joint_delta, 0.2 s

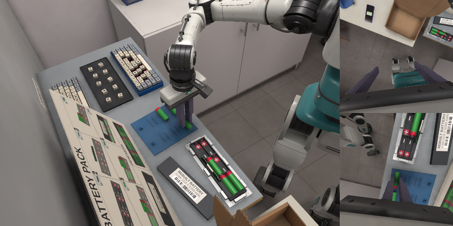R joints -28 73 32 120 78 -100 -46, 310 -456 23, -1 0 -100, 91 -40 0, 15. L joints 141 31 -93 108 -41 97 -100, 291 92 325, 0 0 -100, 0 -100 0, 128. Torso joints 392. Base. Camera 766 -168 719, -51 -39 -77, -52 85 -8

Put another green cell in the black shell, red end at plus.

R505504506502509491504495 B500500500
